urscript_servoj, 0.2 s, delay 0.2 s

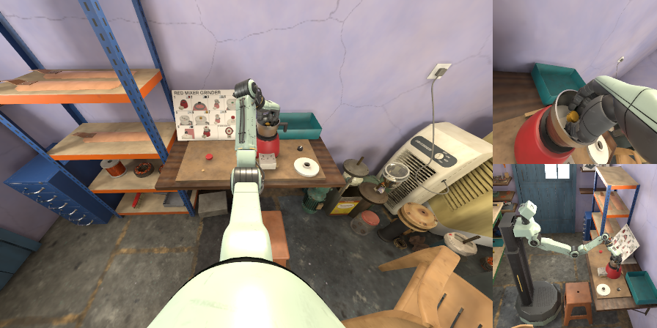R joints 0 60 70 -34 -97 38, 847 -108 200, 8 -11 -99, 61 -78 13, 26, tips 19 34 148, 32 79 150, 8 79 149, -13 49 72. Torso joints 464. Base. Head 0 46. Camera 111 0 665, 69 0 -72, 0 -100 0
servoj([-0.0004, 1.0397, 1.2165, -0.5937, -1.6897, 0.6590])
rq_move(198)
set_thumb([0.019, 0.034, 0.148])
set_index([0.032, 0.079, 0.150])
set_middle([0.008, 0.079, 0.149])
set_ring([-0.013, 0.049, 0.072])
set_torso([0.464])
set_base([0.000, 0.000, 0.0000])
set_head([-0.0014, 0.8026])

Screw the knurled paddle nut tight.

servoj([0.1446, 0.9541, 1.4122, -0.0831, -1.5921, 0.0908])
rq_move(194)
set_thumb([0.019, 0.033, 0.148])
set_index([0.031, 0.080, 0.150])
set_ring([-0.014, 0.049, 0.080])
set_base([0.000, 0.000, -0.0002])
set_head([-0.0039, 0.8026])
